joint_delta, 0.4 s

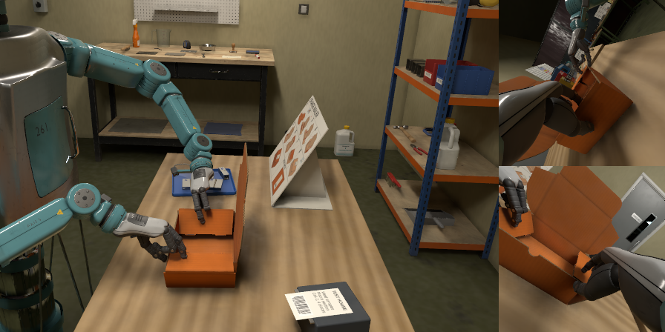R joints 0 23 -37 125 -22 -63 52, 410 -125 70, 32 9 -94, 95 -4 32, 7, tips 17 44 121, 14 90 126, 6 43 75. L joints 74 42 -111 84 -6 21 51, 479 99 53, 28 -35 -90, -2 93 -37, 10, tips 15 -31 126, 24 -67 125, 6 -44 72. Torso joints 358. Base. Camera 596 -995 657, 0 93 -38, 100 2 4

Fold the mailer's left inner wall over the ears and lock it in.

R503500501498506498499493t501504498i501495500m500500500 L486492511485502512492490t503468487i494518494m500500497 B500500500
